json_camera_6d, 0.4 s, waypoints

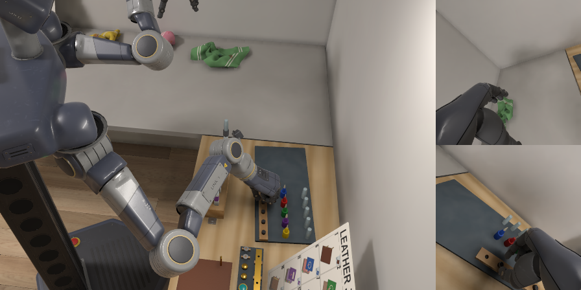R 136 153 1236, 0 69 72, 100 4 -4, 7, tips 15 31 125, 15 63 126, 7 43 74, -10 40 66, -21 39 60. L -126 -423 1325, 0 69 72, -91 29 -28, 96, tips 15 12 123, 21 -106 124, 4 -106 125, -13 -107 122, -28 -104 102. Base. Camera 1041, 0 -69 -72
{"right": {"position": [0.136, 0.153, 1.236], "rotation": [0.057, -0.720, 0.692, 0.998, 0.042, -0.038], "gripper": 0.007, "thumb": [0.015, 0.031, 0.125], "index": [0.015, 0.063, 0.126], "middle": [0.007, 0.043, 0.074], "ring": [-0.010, 0.040, 0.066], "little": [-0.021, 0.039, 0.060]}, "left": {"position": [-0.126, -0.423, 1.325], "rotation": [0.404, 0.659, -0.634, -0.915, 0.289, -0.281], "gripper": 0.096, "thumb": [0.015, 0.012, 0.123], "index": [0.021, -0.106, 0.124], "middle": [0.004, -0.106, 0.125], "ring": [-0.013, -0.107, 0.122], "little": [-0.028, -0.104, 0.102]}, "base": [0.000, 0.000, 0.000]}

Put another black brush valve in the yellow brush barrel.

{"right": {"position": [0.135, 0.166, 1.248], "rotation": [0.057, -0.720, 0.691, 0.998, 0.042, -0.038], "gripper": 0.007, "thumb": [0.015, 0.031, 0.125], "index": [0.015, 0.063, 0.126], "middle": [0.007, 0.043, 0.074], "ring": [-0.010, 0.041, 0.066], "little": [-0.022, 0.039, 0.060]}, "left": {"position": [-0.126, -0.423, 1.325], "rotation": [0.404, 0.659, -0.635, -0.915, 0.289, -0.282], "gripper": 0.096, "thumb": [0.015, 0.012, 0.123], "index": [0.021, -0.106, 0.124], "middle": [0.004, -0.106, 0.125], "ring": [-0.013, -0.107, 0.122], "little": [-0.028, -0.104, 0.102]}, "base": [0.000, 0.000, 0.000]}
